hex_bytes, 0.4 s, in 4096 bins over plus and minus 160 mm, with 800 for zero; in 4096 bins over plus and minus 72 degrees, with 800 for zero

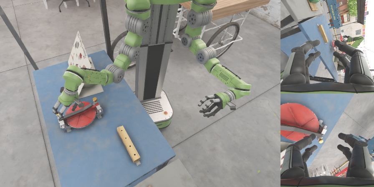R -367 759 464, -40 90 -16, -45 -35 -83, 59, tips 19 -38 147, 18 37 147, -18 38 147, -18 -38 146. L 379 757 487, -88 28 -39, -38 -90 21, 36, tips 18 26 147, 18 -26 147, -18 -26 147, -18 26 147. Base. Camera 1768, 3 79 61, 100 -4 0

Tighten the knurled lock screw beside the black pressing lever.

A1186A6F673077D6B586A800800800800800800800800800800800800800800800800800800B6C800800800800800800800800800800800800800800800
